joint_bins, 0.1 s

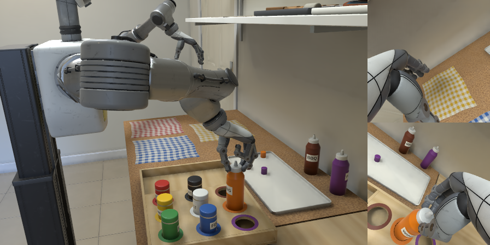R joints 38 99 -45 132 -122 56 -115, 462 -361 171, 0 0 -100, 100 -7 0, 25, tips 15 28 134, 26 69 135, 7 69 135, -12 46 60. L joints 55 79 -19 120 -103 95 -131, 514 291 373, 0 0 -100, -100 0 0, 104, tips 9 10 133, 25 -112 135, 6 -113 135, -11 -113 131. Torso joints 733. Base. Camera 135 -1095 568, 23 92 -32, 97 -26 -4

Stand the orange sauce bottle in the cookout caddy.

128 127 128 128 127 128 129 25 128 128 128 128 128 128 128 128 128 128 128 128 128 128 128 128 128 128 128 255 128 128 128 128 128 128 128 128 128 128 128 128 128 128 128 128
